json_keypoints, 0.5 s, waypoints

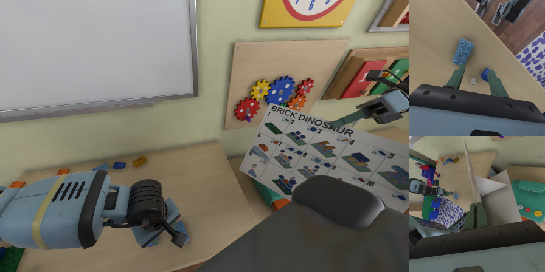R 289 -553 320, 43 59 -68, 32 -81 -49, 3. L 350 8 59, -1 0 -100, -24 97 0, 52. Base. Camera 179 -40 563, 67 -36 -65, -47 -88 0
{"right": {"points": [237.0, -624.0, 402.1, 284.9, -544.0, 325.7, 292.2, -562.4, 314.4]}, "left": {"points": [351.6, 8.2, 179.3, 341.6, 42.9, 59.3, 358.6, -27.0, 59.3]}, "base": [0.0, 0.0, 0.000]}

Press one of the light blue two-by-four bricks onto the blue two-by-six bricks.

{"right": {"points": [236.7, -624.7, 402.2, 284.9, -545.3, 325.5, 291.4, -561.4, 315.5]}, "left": {"points": [337.7, -36.7, 176.0, 336.6, -1.3, 55.8, 335.7, -73.2, 56.2]}}
